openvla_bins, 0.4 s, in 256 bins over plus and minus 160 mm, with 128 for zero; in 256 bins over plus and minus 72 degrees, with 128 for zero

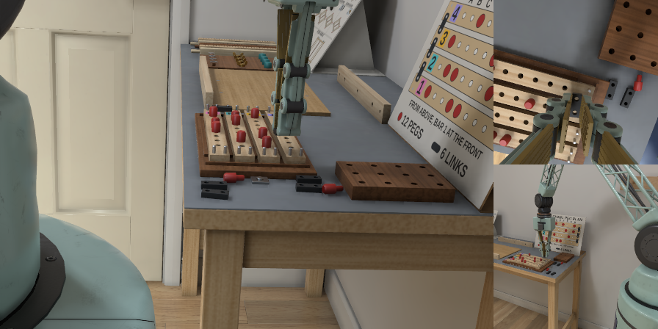R 58 -67 1004, -6 95 30, 23 30 -92, 13. Camera 327, 6 -95 -32

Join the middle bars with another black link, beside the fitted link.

109 105 191 128 134 130 0
